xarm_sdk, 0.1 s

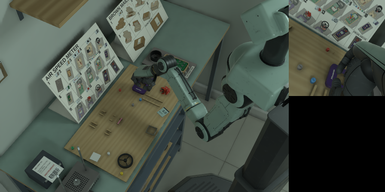R 610 14 834, -4 5 -100, 96 29 -3, 4, tips 22 40 129, 24 73 131, 8 52 89, -14 48 80. Base. Camera -284 667 2288, 47 -35 -81, -61 -79 -1
arm.set_servo_cartesian([610.4, 14.2, 834.2, -178.5, -3.3, 106.5])
arm.set_gripper_position(27)
arm.move_thumb(21.8, 39.8, 128.8)
arm.move_index(23.9, 73.1, 130.9)
arm.move_middle(8.1, 52.0, 89.3)
arm.move_ring(-13.5, 48.0, 80.0)
base.move(0.0, 0.0, 0.0)

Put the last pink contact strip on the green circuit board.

arm.set_servo_cartesian([590.2, 66.4, 834.0, -178.8, -2.9, 106.5])
arm.set_gripper_position(24)
arm.move_thumb(21.9, 39.8, 128.7)
arm.move_index(23.9, 73.2, 130.9)
arm.move_middle(8.1, 52.2, 89.1)
arm.move_ring(-13.6, 47.9, 80.0)
base.move(0.1, 0.0, 0.0)
